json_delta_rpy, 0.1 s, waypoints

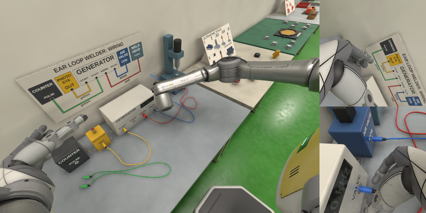R 743 -27 56, 64 29 -71, -2 -92 -40, 10, tips 17 32 122, 18 70 123, 7 47 74, -11 44 66. L 535 386 475, 62 -77 -14, -66 -61 44, 104, tips 9 10 133, 25 -112 135, 6 -113 135, -11 -113 131. Base. Camera 241 347 704, 54 -45 -71, -69 -72 -7

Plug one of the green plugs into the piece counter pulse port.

{"right": {"position": {"x": -30.7, "y": 0.2, "z": 32.7}, "rotation": {"roll": 0.1, "pitch": -0.2, "yaw": 0.5}, "thumb": {"thumb_x": 0.0, "thumb_y": -0.1, "thumb_z": 0.4}, "index": {"index_x": 0.1, "index_y": -0.2, "index_z": 0.4}, "middle": {"middle_x": 0.0, "middle_y": 0.0, "middle_z": 4.9}, "ring": {"ring_x": 0.0, "ring_y": -0.5, "ring_z": 4.8}}, "left": {"position": {"x": -0.1, "y": -0.6, "z": 0.2}, "rotation": {"roll": 0.1, "pitch": -0.1, "yaw": 0.0}}, "base": {"forward": -0.1, "left": -0.8, "turn_left": 0.0}}
